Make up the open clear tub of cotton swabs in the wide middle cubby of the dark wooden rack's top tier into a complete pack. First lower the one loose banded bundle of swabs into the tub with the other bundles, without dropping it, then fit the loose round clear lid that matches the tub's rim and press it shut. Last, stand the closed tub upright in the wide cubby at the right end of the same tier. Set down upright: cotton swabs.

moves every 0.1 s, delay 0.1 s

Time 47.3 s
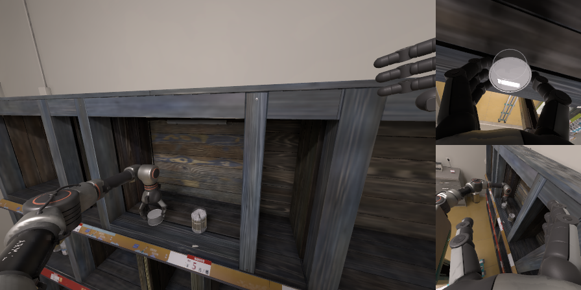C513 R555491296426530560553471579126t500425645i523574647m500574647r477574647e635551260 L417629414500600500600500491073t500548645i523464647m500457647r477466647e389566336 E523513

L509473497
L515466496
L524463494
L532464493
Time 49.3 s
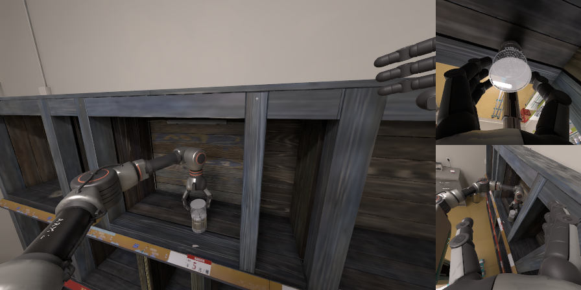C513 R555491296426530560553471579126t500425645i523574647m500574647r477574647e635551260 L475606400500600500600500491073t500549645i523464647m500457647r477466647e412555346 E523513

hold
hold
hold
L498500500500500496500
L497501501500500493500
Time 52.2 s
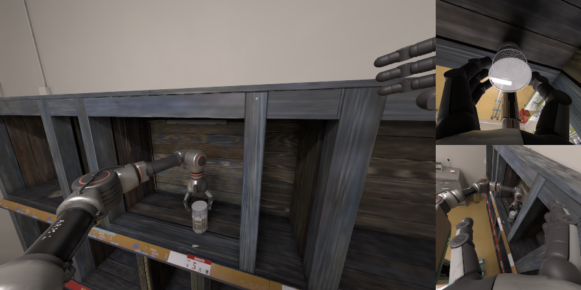C513 R555491296426530560553471579126t500425645i523574647m500574647r477574647e635551260 L477608400500600501600500491073t500549645i523463647m500458647r477465647e413556346 E523513

L500502500500500501500
L499504500
L499505500
L500506500
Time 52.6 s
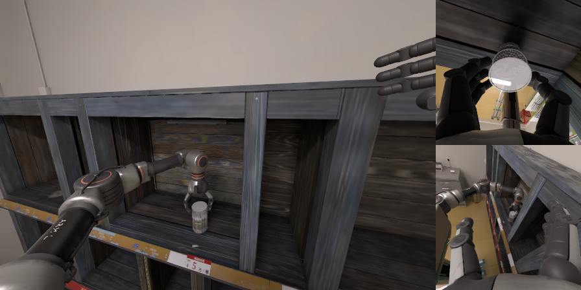C513 R555491296426530560553471579126t500425645i523574647m500574647r477574647e635551260 L476610400499600501600501491074t500549645i523463647m500458647r477465647e413556346 E523513

L500504500
hold
L500500500
hold
L500501500
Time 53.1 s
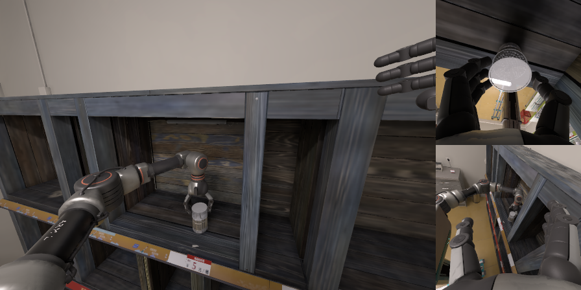C513 R555491296426530560553471579126t500425645i523574647m500574647r477574647e635551260 L476611400499600501600501491074t500549645i523463647m500458647r477465647e413557346 E523513

L500505500
L500509500
L500512500
L499512500
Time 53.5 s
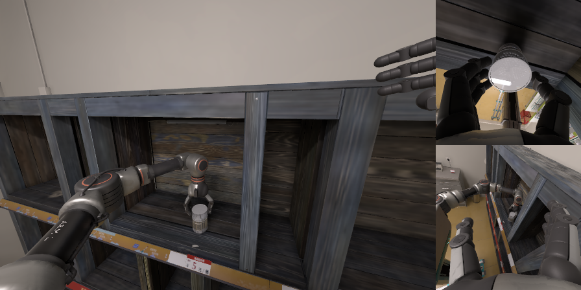C513 R555491296426530560553471579126t500425645i523574647m500574647r477574647e635551260 L476614400500600501600501491074t500549645i523463647m500458647r477465647e413559346 E523513

L499507500
L500502500500500499500t500502500i500498500m500498500r500498500
Lt500506500i500491500m500494500r500491500
Li500489500r500487500
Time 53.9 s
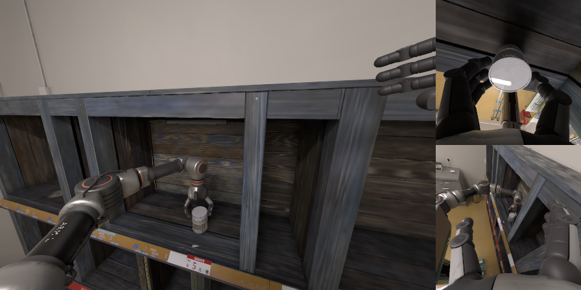C513 R555491296426530560553471579126t500425645i523574647m500574647r477574647e635551260 L476616400500600501600500491077t500550645i523461647m500456647r477463647e412560346 E523513

Lt500502500m500496500
Lt500499500
Lt500496500
L500499500
L500492500
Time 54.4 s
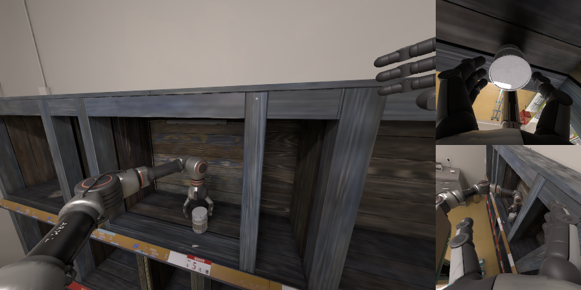C513 R555491296426530560553471579126t500425645i523574647m500574647r477574647e635551260 L476616400500600501600500491081t500551645i523453647m500452647r477453647e412559346 E523513

L500484500t500496500i500503500m500503500r500503500
L501483501t500491500i500508500m500508500r500509500
L502486501t500488500i500512500m500512500r500512500
L502491501i500512500m500512500r500512500
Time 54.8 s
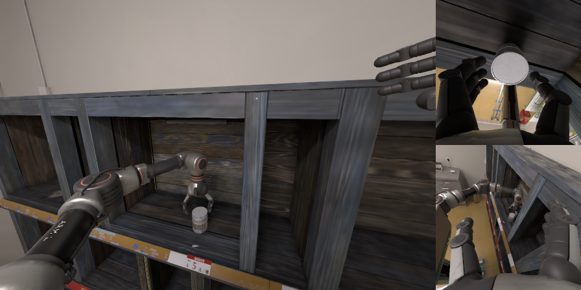C513 R555491296426530560553471579126t500425645i523574647m500574647r477574647e635551260 L477610400500600501600500491071t500546645i523457647m500457647r477457647e413557347 E523513

Lt500492500i500512500m500512500r500512500
Lt500489500i500505500m500506500r500505500
Lt500490500i500505500m500505500r500505500
Lt500495500i500505500m500505500r500504500
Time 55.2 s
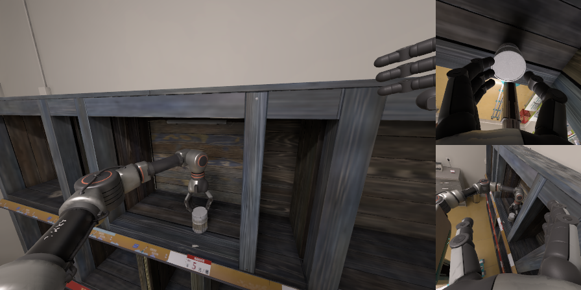C513 R555491296426530560553471579126t500425645i523574647m500574647r477574647e635551260 L477609401500600501600500491048t500535645i523468647m500468647r477469647e414556346 E523513

Lt500499500i500501500m500501500r500501500
Lt500496499i500503499m500503499r500503499
L500501500t500498500i500501500m500501500r500501500
L500504500t500496499i500502500m500502500r500502500
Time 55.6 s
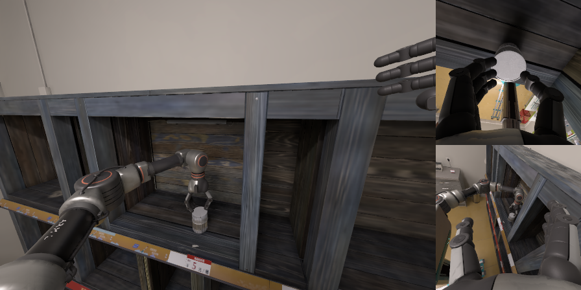C513 R555491296426529560553471579126t500425645i523574647m500574647r477574647e635551260 L477609401500600501600500491040t500530645i523472646m500472646r477472646e414556347 E523513

L500507500t500494499i500503500m500503500r500503500
L500507500t500500501i500501500m500501500r500501500
L500507500t500501500i500499500m500499500
L500506500i500499500m500499500r500499500
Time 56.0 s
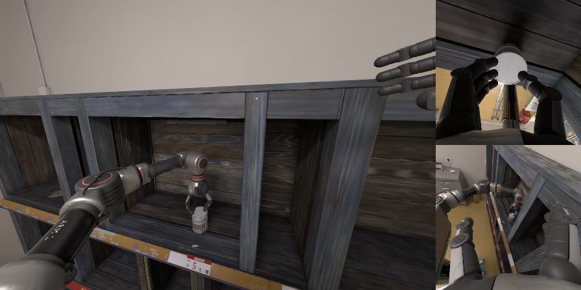C513 R555491296426530560553471579126t500425645i523574647m500574647r477574647e635551260 L477612400500600501600500491036t500527645i523474646m500474646r477474646e413558347 E523513

L500507500t500502500
L500509501
L500512501499500500500t500503501i500499501m500499501r500499501
L500514501
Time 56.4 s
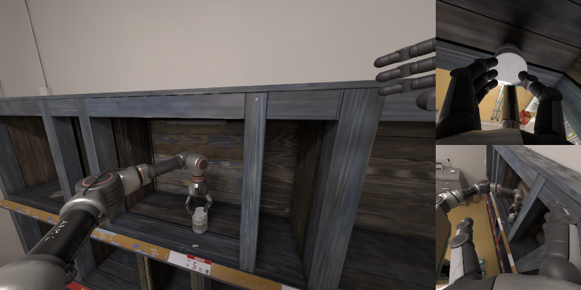C513 R555491296426529561553471579126t500425645i523574647m500574647r477574647e635551261 L477612401500600501600500491036t500527644i523473646m500473646r477473646e414558347 E523513

L500516501i500498501r500498501
L500519501t500504501m500498501
L500521502
hold
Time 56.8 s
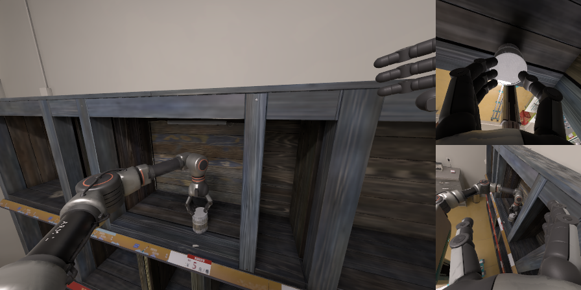C513 R555491296426529561553471579126t500425645i523574647m500574647r477574647e635552262 L477612402500600502600500491037t500527644i523473646m500473646r477473646e414559348 E523513

Lt500505502
L499521502t500506502
Li500498502
L499519502m500498502r500498502
L499510502t500507503
L499499502t500511502i500495502m500495502r500494502e500495500
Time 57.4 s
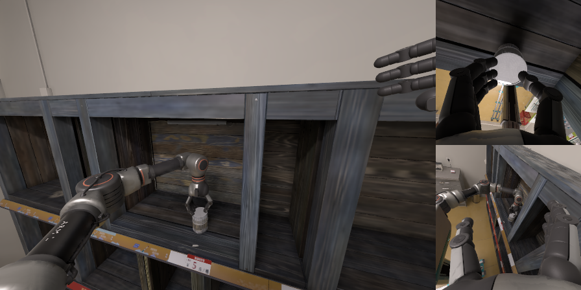C513 R555491296426529561553471579126t500425645i523574647m500574647r477574647e635551261 L477612401500600502600500491036t500527644i523473646m500473646r477473646e414558348 E523513

L499486499t500514501i500490501m500491501r500490501
L498475495m500492500
L497473491t500502499i500497499m500497499r500498499
L497478489t500497499i500501499m500501499
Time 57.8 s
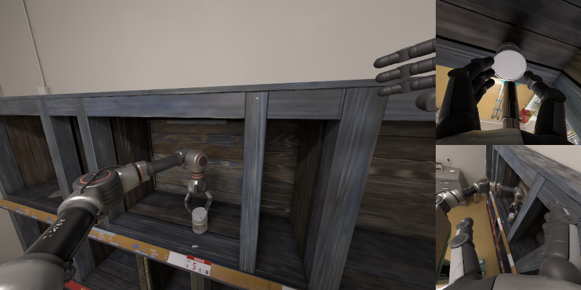C513 R555491296426530560553471580126t500425645i523574647m500574647r477574647e635551259 L476605399500600500600500491056t500539646i523465648m500465648r477465648e412554345 E523513

L498488493r500502499
L500497499t500497500
Lt500498500
hold
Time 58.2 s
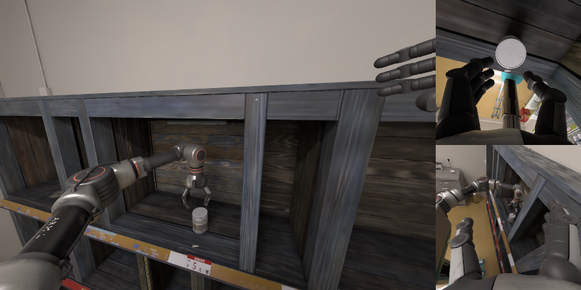C513 R555491296426529560553471579126t500425645i523574647m500574647r477574647e635552260 L476601397500600500600500491051t500536645i523466647m500467647r477467647e411553346 E523513

hold
hold
L500499498
hold
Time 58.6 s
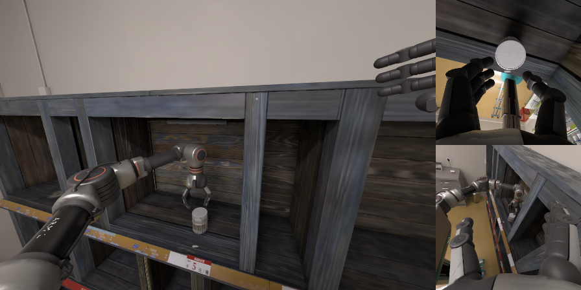C513 R555491296426529560553471579126t500425645i523574647m500574647r477574647e635552260 L476601397500600500600500491051t500535645i523466647m500467647r477467647e411553345 E523513

hold
hold
B499500503
L500500499 B495499514
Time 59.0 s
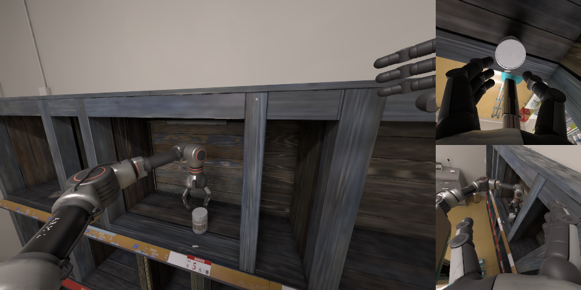C513 R555491296426530560553471579126t500425645i523574647m500574647r477574647e635552260 L476601397500600500600500491051t500535645i523466647m500467647r477467647e411553345 E523513

B490499528
B485499542
B481498554
B478499563
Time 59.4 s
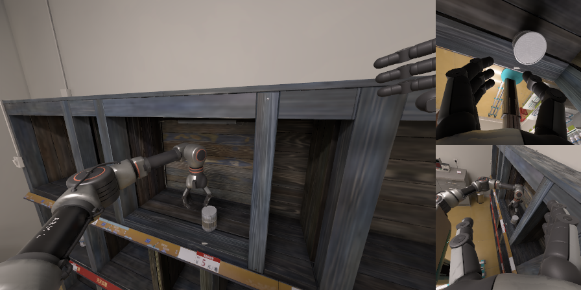C513 R555491296426529560553471580126t500425645i523574647m500574647r477574647e633552262 L476601396500600500600500491051t500535645i523466647m500467647r477467647e407553342 E523513

B476501568
B475502571
B476503570
B477504566
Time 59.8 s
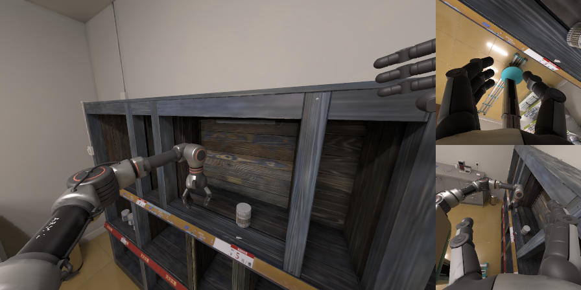C513 R555491296426530560553471580126t500425645i523574647m500574647r477574647e633552263 L476601396500600500600500491051t500535645i523466647m500467647r477467647e407553342 E523513

B480505558
B484505549
B488504536
B493502522
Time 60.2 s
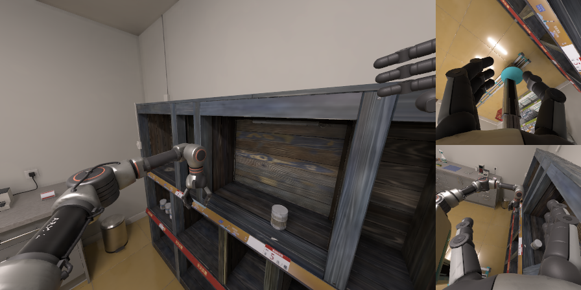C513 R555491296426530560553471579126t500425645i523574647m500574647r477574647e635552261 L476601397501600500600499491051t500535645i523466647m500467647r477467647e410553344 E523513

B498501508
hold
hold
hold
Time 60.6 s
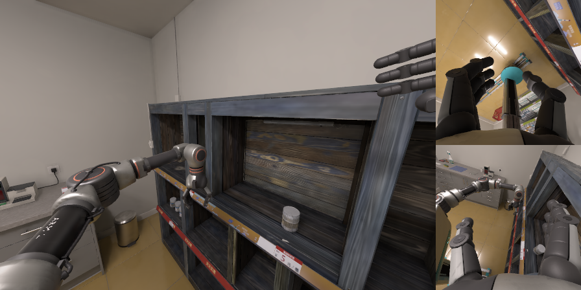C513 R555491296426529560553471579126t500425645i523574647m500574647r477574647e635552260 L476601396500600500600500491051t500535645i523466647m500467647r477467647e411553345 E523513

hold
hold
hold
hold
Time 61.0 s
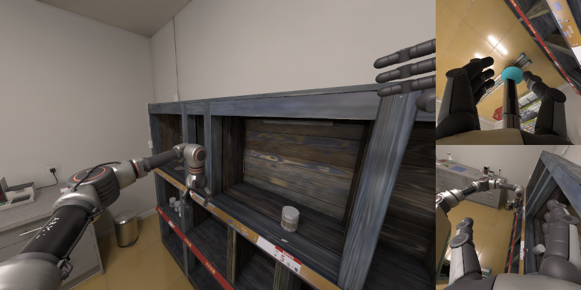C513 R555491296426530560553471579126t500425645i523574647m500574647r477574647e636552260 L476601397500600500600500491051t500535645i523466647m500467647r477467647e411553345 E523513

hold
E497500
E480503
E450507
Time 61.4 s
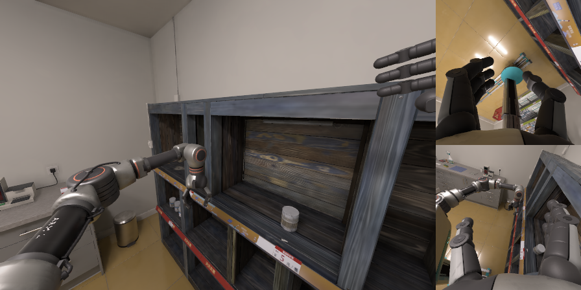C513 R554491297425529560553471580126t500425645i523574647m500574647r477574647e635552261 L474601396500600500600500492051t500535645i523466647m500467647r477467647e410553344 E522513

E416512
E388516
E374518
E376518
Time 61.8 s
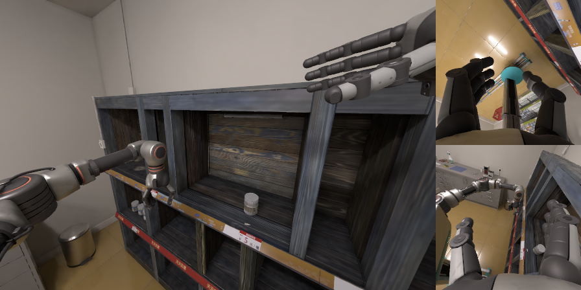C516 R526490312409530529521471593126t500425645i523574647m500574647r477574647e614550308 L415600377500600500596500528051t500535645i523466647m500467647r477467647e374552305 E501516

E394515
E426511
hold
hold
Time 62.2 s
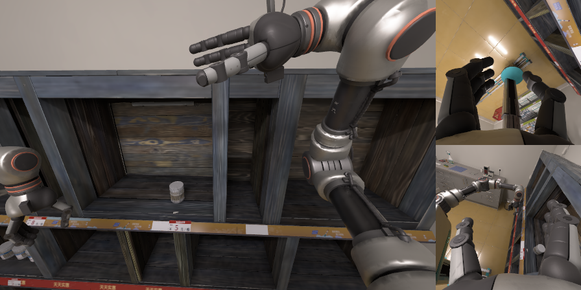C519 R487489316405530488479471593126t500425645i523574647m500574647r477574647e569549349 L360598328500600500575500566051t500535645i523466647m500467647r477467647e352550246 E476520

hold
hold
hold
hold
hold
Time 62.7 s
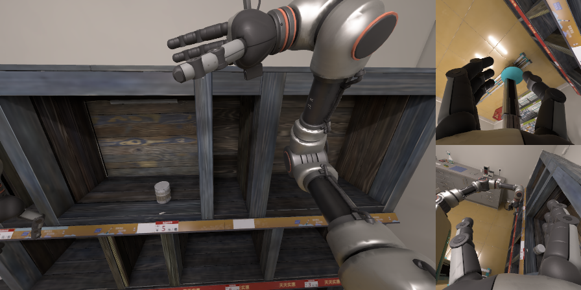C520 R484488316406530485476471593126t500425645i523574647m500574647r477574647e565549352 L357598323500600500573500568051t500535645i523466647m500467647r477467647e352550241 E474520

hold
R498498502501500501500
R496495505502501503500
R493492507503501505500
R491489510505502508500e499501500
R489485514507503510500e500501500
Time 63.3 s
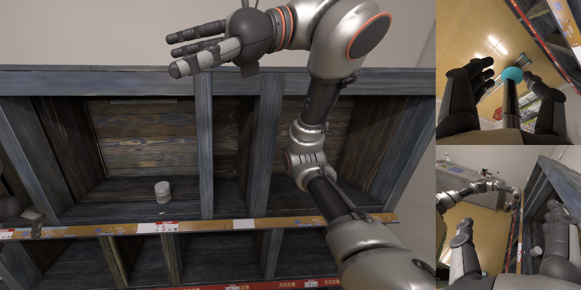C520 R482486318404525487479466592126t500425645i523574647m500574647r477574647e563549352 L357598323500600500573500568051t500535645i523466647m500467647r477467647e352550241 E474520

R488482517509503512500e497504501
R486480520512504513500e495504501
R485477522515506515500e496505501
R486475524517507516500e494505501
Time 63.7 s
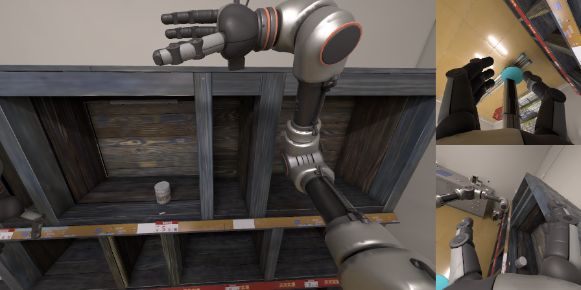C520 R476477327400508495491449586126t500425645i523574647m500574647r477574647e562550352 L357598323500600500573500568051t500535645i523466647m500467647r477467647e352550241 E474520

R487473525520509517500e493505501
R488472524524511518500e493506501
R490472522528513518500e491507501
R492473520531514518500e490508501
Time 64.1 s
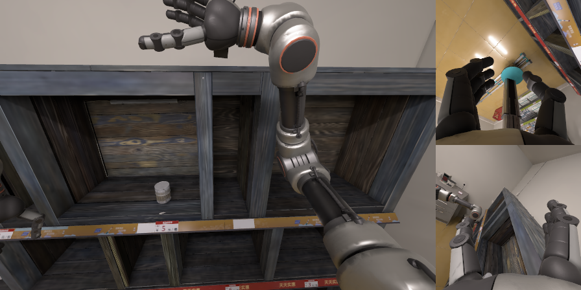C520 R471464337402483507518425563126t500425645i523574647m500574647r477574647e558552353 L357598323500600500573500568051t500535645i523466647m500467647r477467647e352550241 E474520

R493474516535516517500e491508501
R494476510538519516500e491508501
R495480501542520516500e489511501
R494485492545522514500e488512501
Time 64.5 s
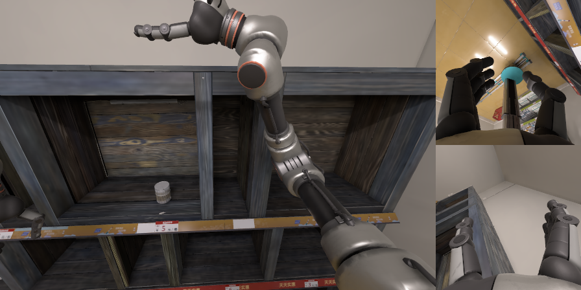C520 R468452343412454514547412508126t500425645i523574647m500574647r477574647e555555353 L357598323500600500573500568051t500535645i523466647m500467647r477467647e352550241 E474520

R493490483547523513500e488509500
R495491474547521514500e487509500
R498493467546518515500e489507500
R497500460545516513500e490506500
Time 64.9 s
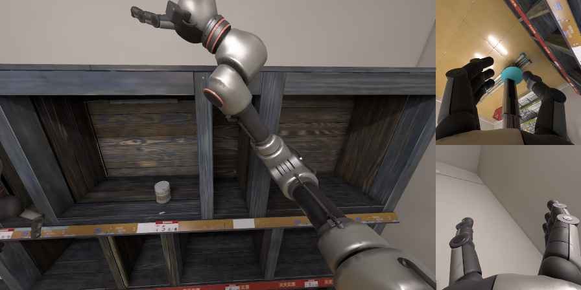C520 R466447334427432499553444437126t500425645i523574647m500574647r477574647e551558353 L357598323500600500573500568051t500535645i523466647m500467647r477467647e352550241 E474520

R491512455546516510500e489507500
R482525454548516508500e488506500
R471540455550515504500e488505500
R462555461550516500500e489505500
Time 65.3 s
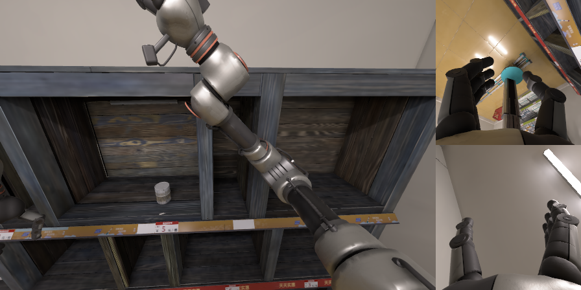C520 R461455314432434467536509407126t500425645i523574647m500574647r477574647e546561353 L357599323500600500573500568051t500535645i523466647m500467647r477467647e352551241 E474520

R454568471550516496500e490504500
R451577481550515493500e491502499 Le500500499
R450585494549514490500e491502499
R452590507547514486500e491501499
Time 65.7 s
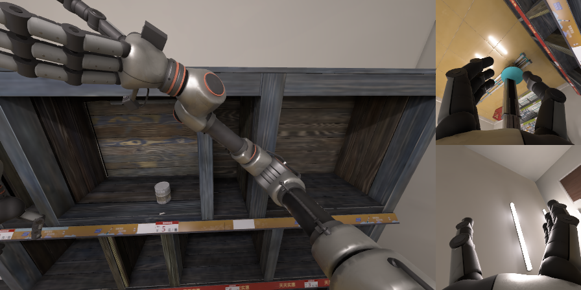C520 R440487302419472449518571432126t500425645i523574647m500574647r477574647e541563352 L357598323500600500573500568051t500535645i523466647m500467647r477467647e352550241 E474520

R456592521545515483500e492499499
R462592534543514481500e493498499
R470590544540514479500e493499499 Le500501501
R479585551538514477500e492499498 Le500501501
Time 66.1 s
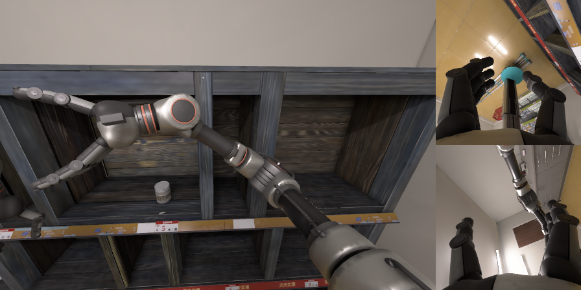C520 R422528314409524466530594485126t500425645i523574647m500574647r477574647e537565352 L357598323500600500573500568051t500535645i523466647m500467647r477467647e352550241 E474520

R487581554535513475500e490498498 Le500500501
R494579552531512472500e487499497
R501577547527512470500e483499496 Le500500501
R508569544525512470500e482500495
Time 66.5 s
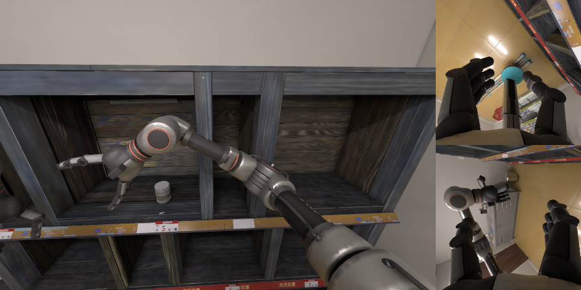C520 R417565337424565504564574521126t500425645i523574647m500574647r477574647e532566351 L357598323500600500573500568051t500535645i523466647m500467647r477467647e352550241 E474520

R513558541522511471500e482501495
R517547536520511474500e483500495
R519536532518511477500e484501495
R519525528515510480500e485498495
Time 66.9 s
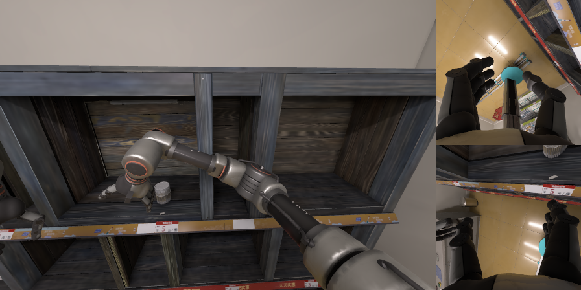C520 R424590355458583537590534526126t500425645i523574647m500574647r477574647e526567349 L357598323500600500573500568051t500535645i523466647m500467647r477467647e352550241 E474520

R518519523513509483500e489501496
R516513518511508486500e490502496
R513509513508507489500e492501497
R510506509506505492500e494498498
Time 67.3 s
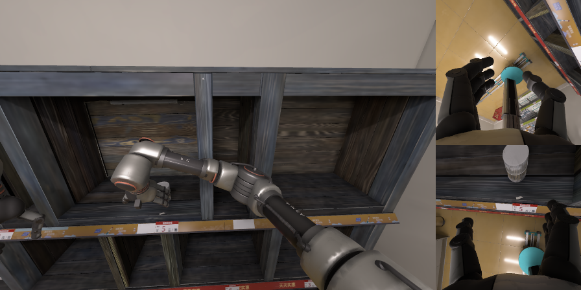C520 R432598365483581556598507518126t500425645i523574647m500574647r477574647e522569347 L357599323500600500573500568051t500535645i523466647m500467647r477467647e352551241 E474520

R506503506504503494500e495500498
R502501503502502497500e497499499
hold
R500500500
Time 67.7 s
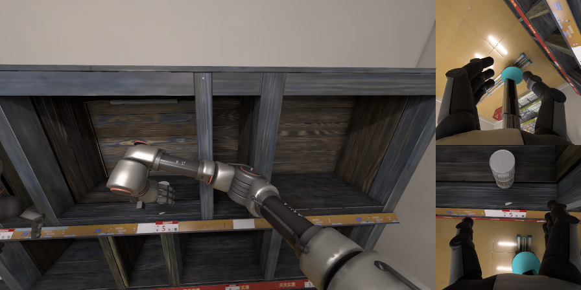C520 R435598368492579561599500514126t500425645i523574647m500574647r477574647e520567347 L357598323500600500573500568051t500535645i523466647m500467647r477467647e352550241 E474520

hold
hold
R498502510t500505500i500495500m500495500r500495500e502496501
R496504522t500510500i500490500m500490500r500490500e503490502
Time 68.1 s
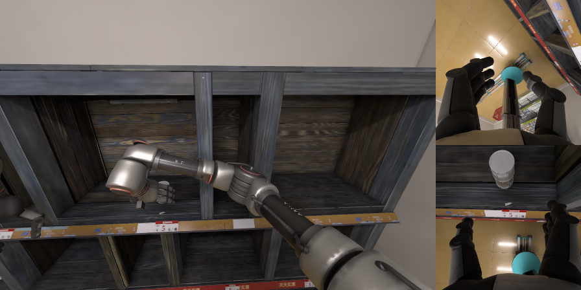C520 R434599369492579561599500514126t500426645i523572647m500572647r477572647e520566347 L357598323500600500573500568051t500535645i523466647m500467647r477467647e352550241 E474520

R494505534t500511500i500489500m500489500r500489500
R492506541t500510499i500489499m500489499r500489499
R490506545t500508500i500496500m500496500r500496500
R491507546501499501500i500496500m500496500r500496500
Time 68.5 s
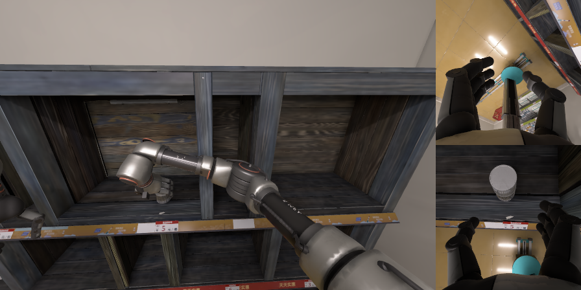C520 R431601386492580560599499514103t500438645i523559647m500559647r477559647e518564346 L357598323500600500573500568051t500535645i523466647m500467647r477467647e352550241 E474520

R491506543t500503502i500496501m500496501r500496501
R492505540t500496500i500498500m500498500r500498500
R494504531t500501499
R496503521t500510500i500495500m500495500r500495500
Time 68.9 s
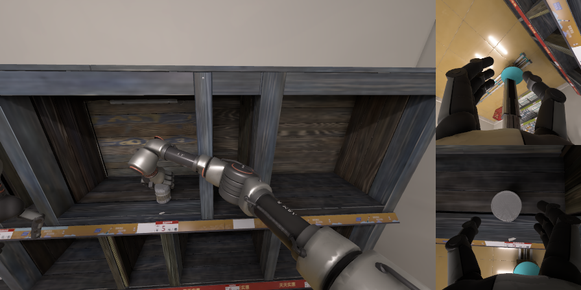C520 R428604403491579560599500515101t500438646i523557647m500557647r477557647e512564343 L357598323500600500573500568051t500535645i523466647m500467647r477467647e352550241 E474520

R497502511t500501499i500500499m500500499r500500499
Rt500505500i500498500m500498500r500498500
R500500500t500498499i500503500m500503500r500503500
Ri500502500m500502500r500502500
